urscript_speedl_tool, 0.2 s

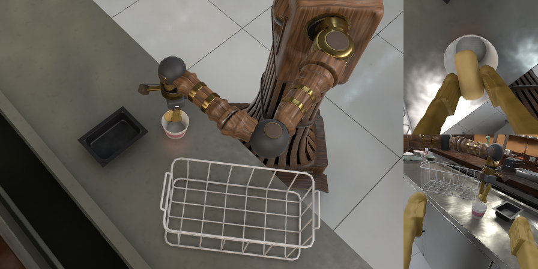R 74 1002 1084, -5 7 -100, -100 8 5, 100. L -29 1171 667, 3 100 0, -20 0 98, 24. Camera 1291, 4 89 45, 100 -4 0

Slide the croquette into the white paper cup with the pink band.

speedl(in_tool([0.000, 0.000, 0.000, 0.00, 0.00, 0.00]), a=5) # right
rq_move(0) # right
speedl(in_tool([-0.018, -0.003, 0.002, -0.04, -0.04, 0.04]), a=5) # left
rq_move(198) # left
